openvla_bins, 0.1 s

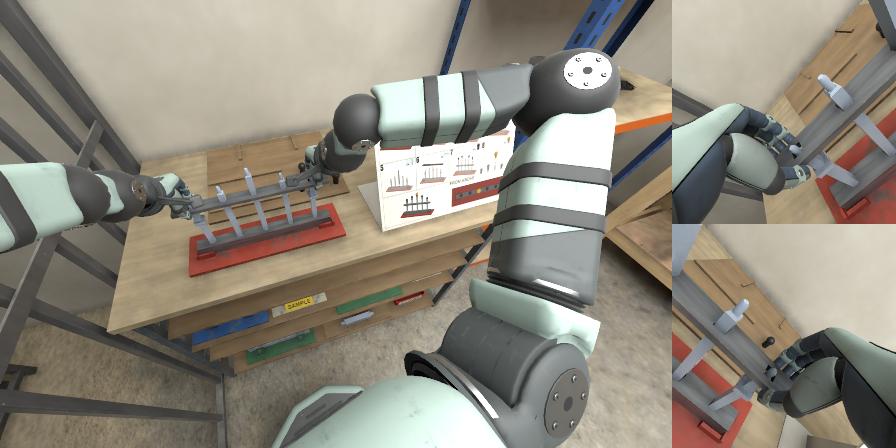R -49 -103 593, -11 51 85, -32 -83 46, 25, tips 12 19 105, 17 57 105, 2 57 105, -10 57 102. L -312 -35 541, 0 49 87, 31 83 -46, 25, tips 12 -19 104, 18 -57 105, 3 -57 105, -11 -57 102. Base. Head -30 52. Camera 575, 0 -62 -79

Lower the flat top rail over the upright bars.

128 129 130 128 128 128 33 128 128 128 128 128 128 128 128 128 128 128 128 128 128 130 128 128 128 34 128 128 128 128 128 128 128 128 128 128 128 128 128 128 128 128 128
